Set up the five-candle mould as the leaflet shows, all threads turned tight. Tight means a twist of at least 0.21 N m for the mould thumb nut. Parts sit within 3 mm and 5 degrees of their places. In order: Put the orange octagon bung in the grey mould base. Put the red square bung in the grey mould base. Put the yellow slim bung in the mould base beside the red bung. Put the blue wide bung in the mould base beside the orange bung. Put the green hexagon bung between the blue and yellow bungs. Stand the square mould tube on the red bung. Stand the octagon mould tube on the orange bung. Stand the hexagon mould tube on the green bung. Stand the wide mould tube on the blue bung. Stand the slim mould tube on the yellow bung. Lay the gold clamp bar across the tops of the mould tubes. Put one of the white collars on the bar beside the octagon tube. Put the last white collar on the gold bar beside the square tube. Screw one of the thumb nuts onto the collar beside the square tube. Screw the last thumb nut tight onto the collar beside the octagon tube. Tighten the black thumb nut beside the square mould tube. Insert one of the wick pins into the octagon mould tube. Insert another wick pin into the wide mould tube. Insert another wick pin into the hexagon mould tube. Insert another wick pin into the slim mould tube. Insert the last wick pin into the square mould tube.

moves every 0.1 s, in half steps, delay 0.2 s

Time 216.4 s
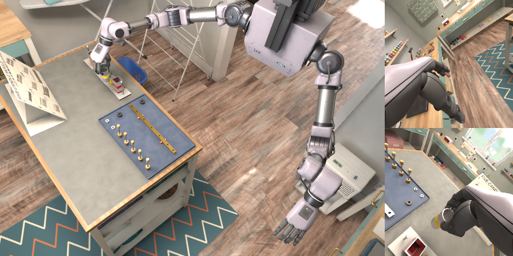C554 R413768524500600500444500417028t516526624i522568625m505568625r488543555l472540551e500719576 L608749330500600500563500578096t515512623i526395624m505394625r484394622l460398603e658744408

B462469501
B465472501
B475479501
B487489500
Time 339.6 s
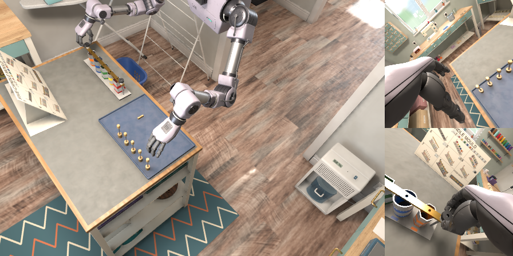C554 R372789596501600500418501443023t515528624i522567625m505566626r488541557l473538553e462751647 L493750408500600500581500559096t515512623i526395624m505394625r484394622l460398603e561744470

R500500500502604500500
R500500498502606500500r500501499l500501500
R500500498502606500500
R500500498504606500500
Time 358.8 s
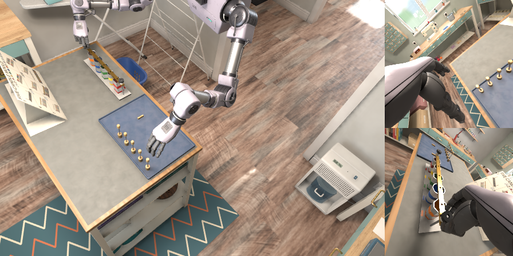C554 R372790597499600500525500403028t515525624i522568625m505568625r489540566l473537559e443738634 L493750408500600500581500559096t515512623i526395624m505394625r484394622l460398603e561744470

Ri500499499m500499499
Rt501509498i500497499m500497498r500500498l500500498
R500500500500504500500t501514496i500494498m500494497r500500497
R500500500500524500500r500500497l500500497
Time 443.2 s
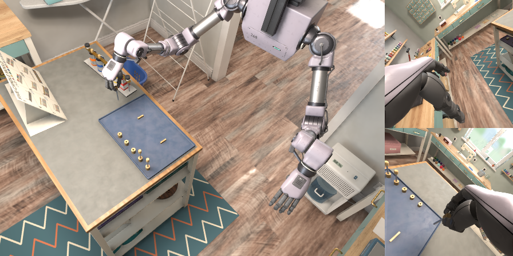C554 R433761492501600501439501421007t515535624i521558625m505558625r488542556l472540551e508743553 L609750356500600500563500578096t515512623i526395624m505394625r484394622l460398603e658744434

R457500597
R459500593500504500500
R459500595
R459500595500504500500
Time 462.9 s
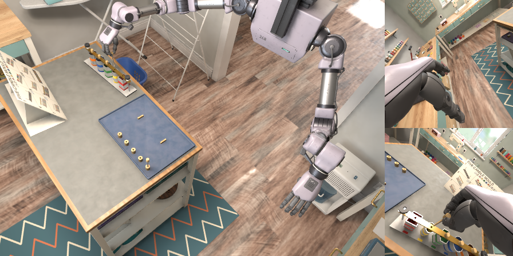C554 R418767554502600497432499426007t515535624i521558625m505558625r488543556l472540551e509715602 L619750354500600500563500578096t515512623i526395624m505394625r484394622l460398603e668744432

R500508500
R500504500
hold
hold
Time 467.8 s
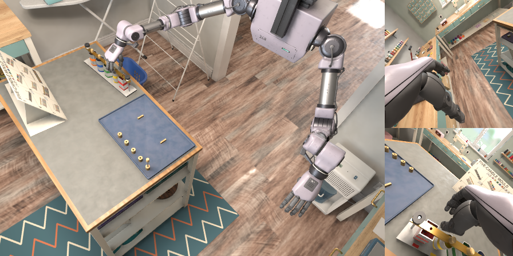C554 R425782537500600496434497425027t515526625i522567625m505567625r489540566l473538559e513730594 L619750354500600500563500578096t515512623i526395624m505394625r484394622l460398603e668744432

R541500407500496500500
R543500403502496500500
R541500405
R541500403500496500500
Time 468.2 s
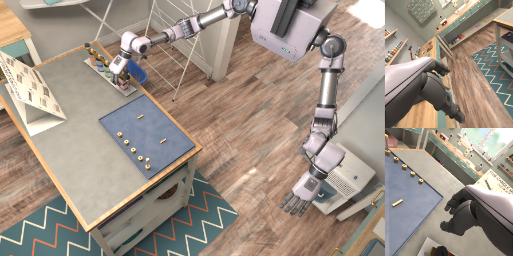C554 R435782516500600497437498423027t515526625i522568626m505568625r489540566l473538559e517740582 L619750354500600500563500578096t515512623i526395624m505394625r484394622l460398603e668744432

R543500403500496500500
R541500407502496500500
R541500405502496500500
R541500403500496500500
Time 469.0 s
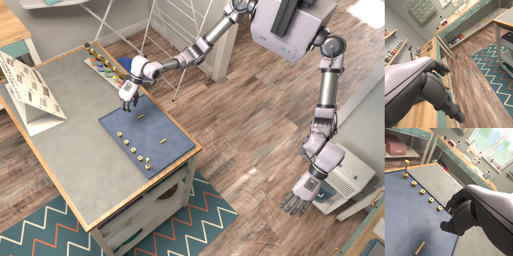C554 R453782474500600498441498419027t515526625i522568626m505568625r489540566l473538559e529751544 L619750354500600500563500578096t515512623i526395624m505394625r484394622l460398603e668744432

R539500407500496500500
R541500405
R541498407500496502500
R537500417
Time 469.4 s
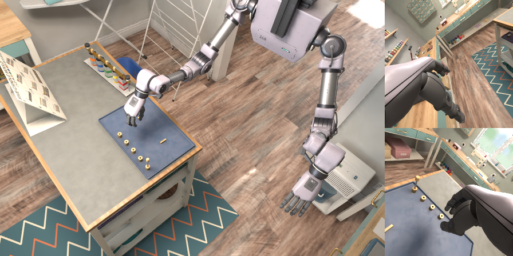C554 R462782452500600499443499418027t515526625i522568626m505568625r489540566l473538559e536748526 L619750354500600500563500578096t515512623i526395624m505394625r484394622l460398603e668744432

R530500431500498500500
R519498457500498500500
R507498482
hold
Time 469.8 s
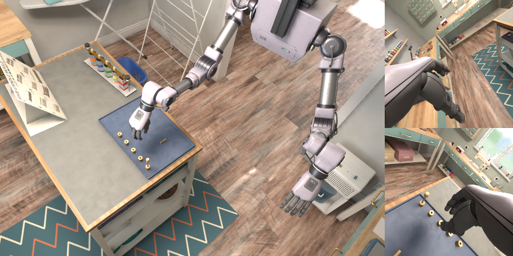C554 R470782436500600500445500417027t515526625i522568626m505568625r489540566l473538559e540741512 L619750354500600500563500578096t515512623i526395624m505394625r484394622l460398603e668744432

hold
B501501500
B505508500
B513521500
B521533500
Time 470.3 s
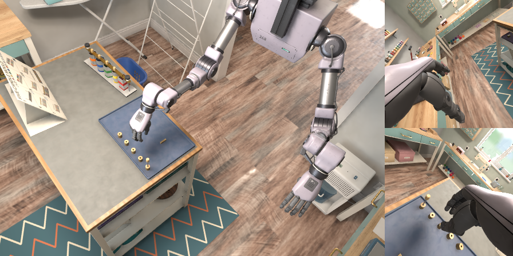C554 R470782435500600499445499416027t515526625i522568626m505568625r489540566l473538559e541740510 L619750354500600500563500578096t515512623i526395624m505394625r484394622l460398603e668744431

B525539500
B524537500
B518528500
B510515500
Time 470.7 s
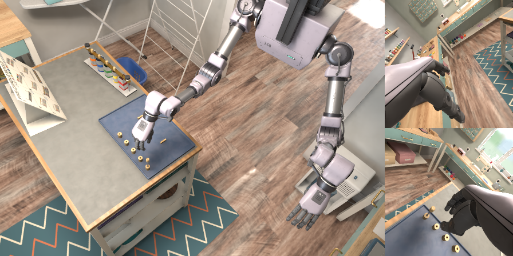C554 R475782418500600499445499416027t515526625i522568626m505568625r489540566l473538559e547740492 L624749337500600500563500578096t515512623i526395624m505394625r484394622l460398603e674744413

hold
hold
hold
hold
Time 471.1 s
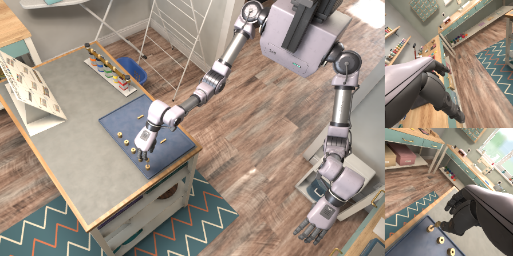C554 R478782411500600499445499416027t515526625i522568626m505568625r489540566l473538559e549740487 L626749330500600500563500578096t515512623i526395624m505394625r484394622l460398603e676744408

hold
R500514500
R500528500
R500528502
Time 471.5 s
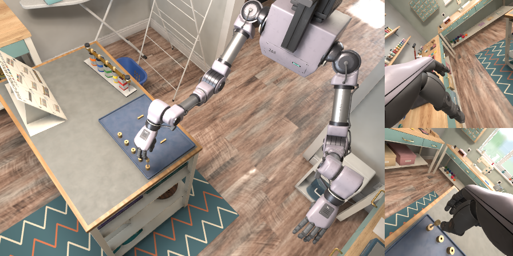C554 R477782412500600499445499416027t515526625i522568626m505568625r489540566l473538559e548740488 L626750331500600500563500578096t515512623i526395624m505394625r484394622l460398603e676744409

R498518502
R498512500
R500506500
hold
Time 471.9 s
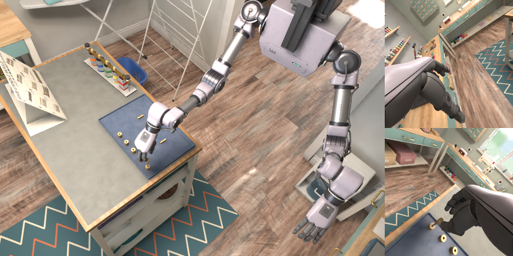C554 R477787412500600499445499416027t515526625i522568626m505568625r489540566l473538559e548741488 L626750331500600500563500578096t515512623i526395624m505394625r484394622l460398603e676744409

hold
hold
R500520500
R498538500502500500500
R500544500
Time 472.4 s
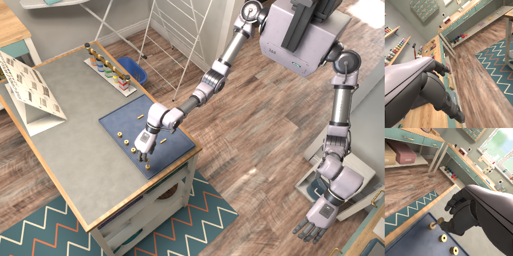C554 R477787412500600499445499416027t515526625i522568626m505568625r489540566l473538559e548741488 L626750331500600500563500578096t515512623i526395624m505394625r484394622l460398603e676744409

R498532500
R500518500
hold
hold
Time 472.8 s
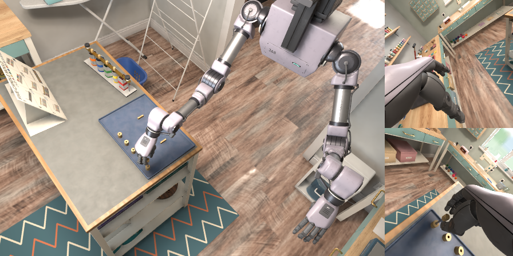C554 R477796412500600500445500416027t515526625i522568626m505568625r489540566l473538559e548740488 L626750331500600500563500578096t515512623i526395624m505394625r484394622l460398603e676744409

Rt500503500i500498500m500498500
Rt500506500i499494500m500495500
Rm500495500
Rt500505500i499494500m500494500
Rt500505500i499494500m500494500
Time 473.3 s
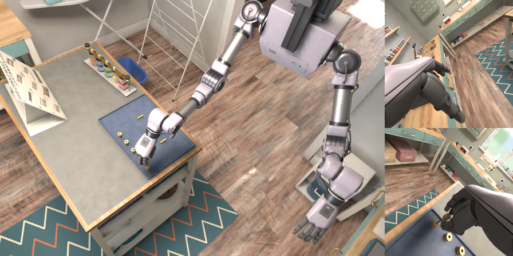C554 R477796412500600500445500416020t515529625i522564626m505564626r489540566l473538559e548740488 L626750331500600500563500578096t515512623i526395624m505394625r484394622l460398603e676744409

Rt500505500i499494500m500494500
Ri499493500m500494500
Rt500505499i500497499m500498499
R500502500t501513495i500495497m500496497r500500498l500500498
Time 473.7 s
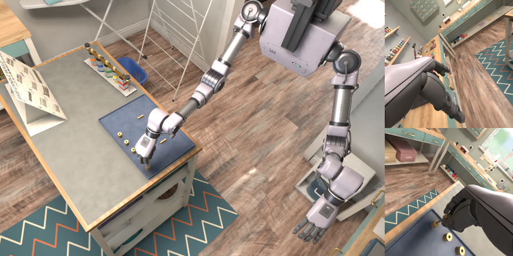C554 R477796412500600500445500416010t515533625i521559626m505559626r489540566l473538559e548740488 L626750331500600500563500578096t515512623i526395624m505394625r484394622l460398603e676744409

Rt502519493i499493496m500494496r500500497
Rt502518493i499491496m500493496r500500497l500500497
Rm500492496r500500497
Rr500500497l500500498
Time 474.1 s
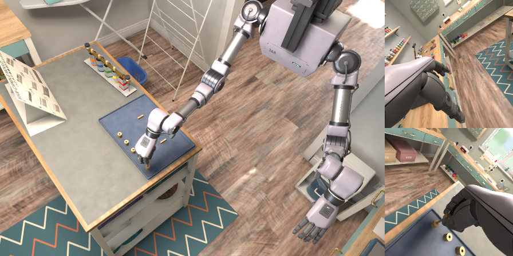C554 R477796412500600500445500416008t515535624i521558625m505558625r489540564l473538558e548740488 L626750331500600500563500578096t515512623i526395624m505394625r484394622l460398603e676744409

Rr500500497l500500498
hold
R500496500r500501497l500501498
R500480500
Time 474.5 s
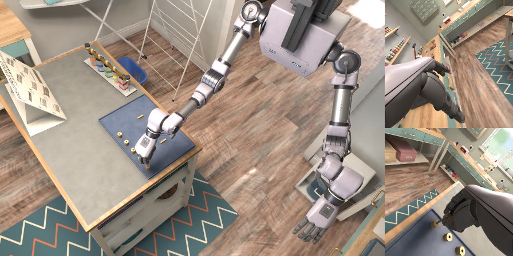C554 R477796412500600500445500416007t515535624i521558625m505558625r489540560l473538555e548740488 L626750331500600500563500578096t515512623i526395624m505394625r484394622l460398603e676744409

R500462500r500501498l500501498
R500450500
R500440500r500501499l500501498
R500422500
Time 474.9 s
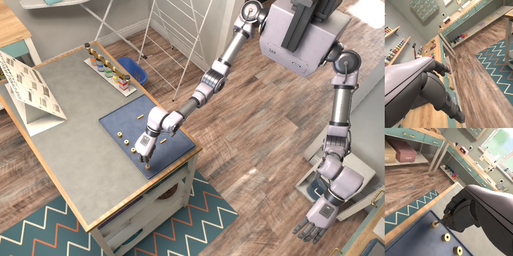C554 R477791412500600500445500416007t515535624i521558625m505558625r488541557l473539553e548740488 L626750331500600500563500578096t515512623i526395624m505394625r484394622l460398603e676744409

R498406500
R494402510
R489410524
R478438553500502498500
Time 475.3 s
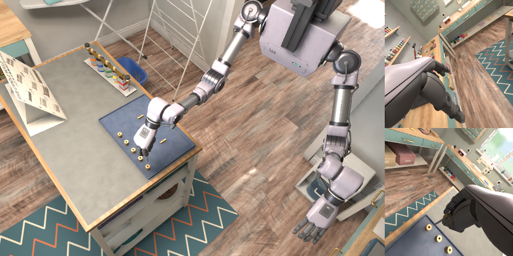C554 R477776412500600500445500416007t515535624i521558625m505558625r488542556l472540551e548739487 L626750331500600500563500578096t515512623i526395624m505394625r484394622l460398603e676744409

R465470577500504498500
R459490589500504498500
R457496591500504498500
R457500593
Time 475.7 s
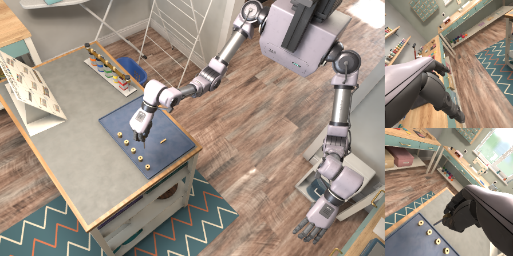C554 R472762423500600500444500417007t515535624i521558625m505558625r488542556l472540551e543740493 L626750331500600500563500578096t515512623i526395624m505394625r484394622l460398603e676744409

R457502593500504500500
R457502591500504500500
R459500593500504498500
R459498593500504498500
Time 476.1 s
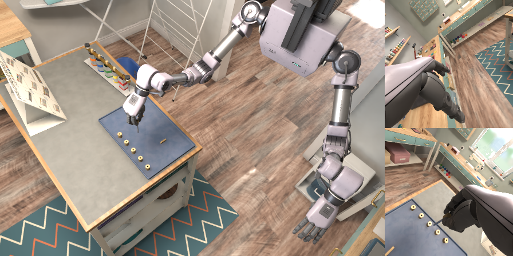C554 R463761443500600499441500419007t515535624i521558625m505558625r488542556l472540551e535745509 L626750331500600500563500578096t515512623i526395624m505394625r484394622l460398603e676744409

R457500591500504498500
R457500589500504500500
R457500593500504500500
R459500595500504498500
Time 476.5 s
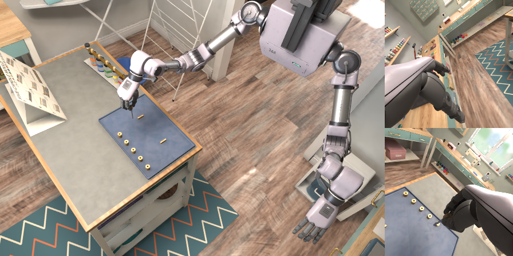C554 R454761464501600499439500421007t515535624i521558625m505558625r488542556l472540551e527744528 L626750331500600500563500578096t515512623i526395624m505394625r484394622l460398603e676744409

R459500593500504498500
R457500593500504500500
R457500593500504500500
R457500591500504500500
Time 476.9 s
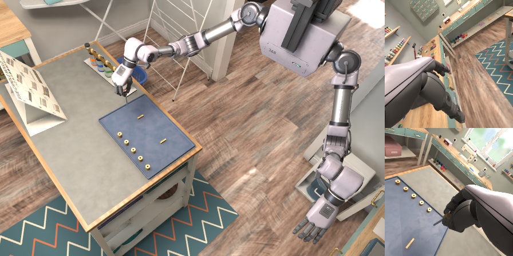C554 R445761484502600499437501422007t515535624i521558625m505558625r488542556l472540551e521738549 L626750331500600500563500578096t515512623i526395624m505394625r484394622l460398603e676744409

R457500591500504500500
R459500589498504500500
R461500587500504500500
R468500573500504500500
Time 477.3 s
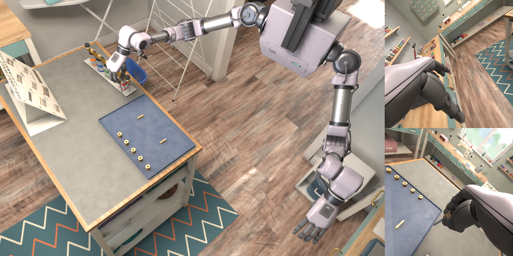C554 R435761505502600499435501424007t515535624i521558625m505558625r488542556l472540551e517728565 L626750331500600500563500578096t515512623i526395624m505394625r484394622l460398603e676744409

R478500551
R487500528
hold
R500500500
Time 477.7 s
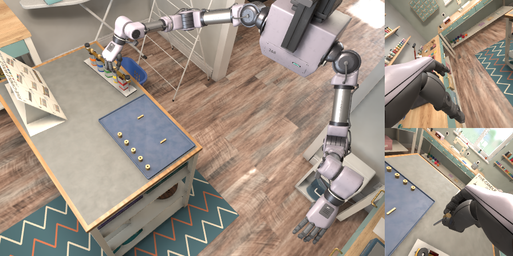C554 R428761520502600499433501426007t515535624i521558625m505558625r488542556l472540551e516720573 L626750331500600500563500578096t515512623i526395624m505394625r484394622l460398603e676744409

hold
Rt501516495r500501499l500501500 B499499500
B491495500
B479487500
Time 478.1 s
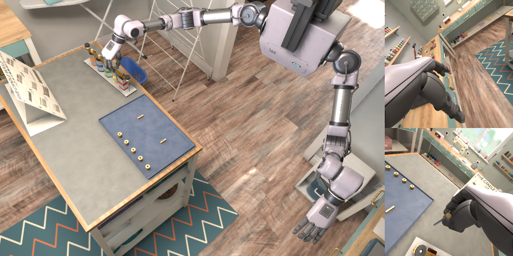C554 R428761522502600499433501426007t515535624i521558625m505558625r488542556l472540551e516719574 L626750331500600500563500578096t515512623i526395624m505394625r484394622l460398603e676744409

B467480501
B463478501
B467480501
B478486500
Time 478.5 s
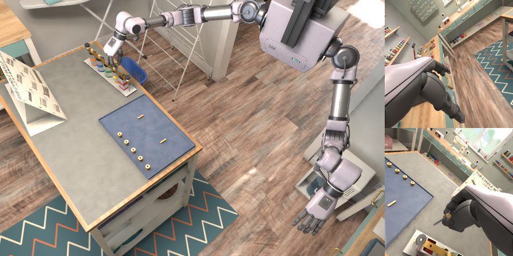C554 R429761531502600499433501426007t515535624i521558625m505558625r488543555l472541551e517719583 L628750341500600500563500578096t515512623i526395624m505394625r484394622l460398603e677744418

hold
hold
hold
hold
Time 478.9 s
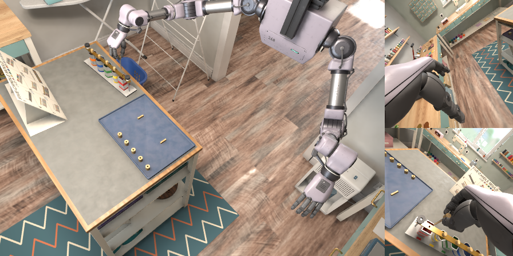C554 R430761543502600499433501426007t515535624i521558625m505558625r488543555l472541551e519719595 L629750353500600500563500578096t515512623i526395624m505394625r484394622l460398603e679744431

hold
hold
R502522502
R504540504
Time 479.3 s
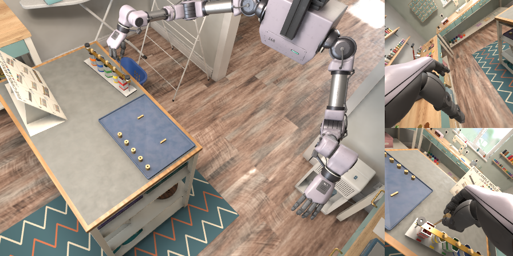C554 R430761542502600499433501426007t515535624i521558625m505558625r488543555l472541551e518719594 L629750352500600500563500578096t515512623i526395624m505394625r484394622l460398603e678744430

R504540504498500502500
R502526502
R502516502
R500508500
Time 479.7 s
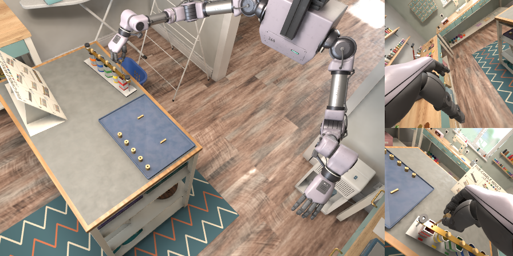C554 R431768543501600498433500426007t515535624i521558625m505558625r488543555l472541551e520722595 L629750352500600500563500578096t515512623i526395624m505394625r484394622l460398603e678744430

R500504500
hold
hold
hold
R500504500
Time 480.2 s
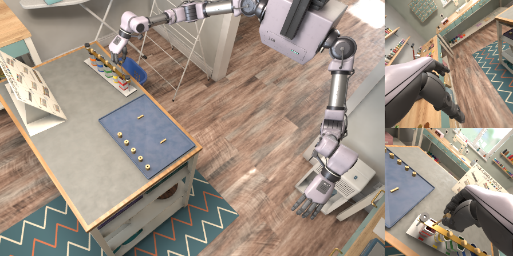C554 R431770543501600498433499426007t515535624i521558625m505558625r488543555l472541551e520723595 L629750352500600500563500578096t515512623i526395624m505394625r484394622l460398603e678744430

R498508500
R498510498
R500508500
R500510500
R500510500
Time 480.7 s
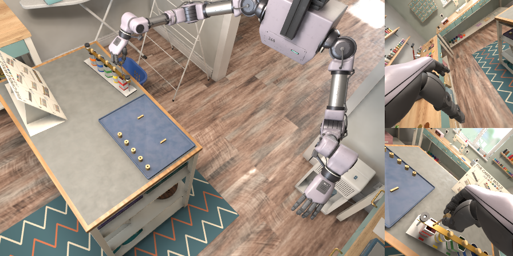C554 R431772543501600498433499426007t515535624i521558625m505558625r488543555l472541551e520724594 L629750352500600500563500578096t515512623i526395624m505394625r484394622l460398603e678744430

hold
hold
hold
hold
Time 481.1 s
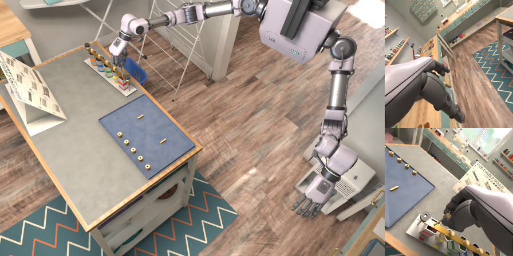C554 R431773543501600498433499426007t515535624i521558625m505558625r488543555l472541551e521724593 L629750352500600500563500578096t515512623i526395624m505394625r484394622l460398603e678744430

R500520500
R500540500
R502548500
R500546500
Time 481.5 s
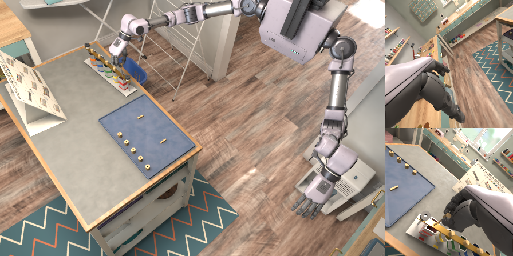C554 R431775543501600498433499426007t515535624i521558625m505558625r488543555l472541551e521725592 L629750352500600500563500578096t515512623i526395624m505394625r484394622l460398603e678744430

R500546500
R500544500
R500534500
R500524500
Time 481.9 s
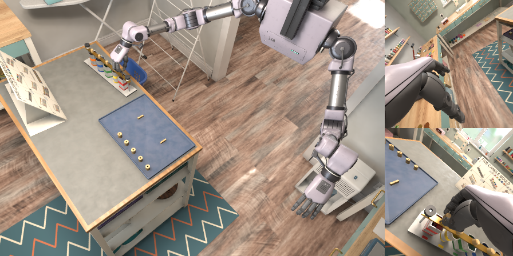C554 R431786543502600498433499426007t515535624i521558625m505558625r488543555l472541551e522730588 L629750352500600500563500578096t515512623i526395624m505394625r484394622l460398603e678744430

R498518500
R500518500
R500510500
hold
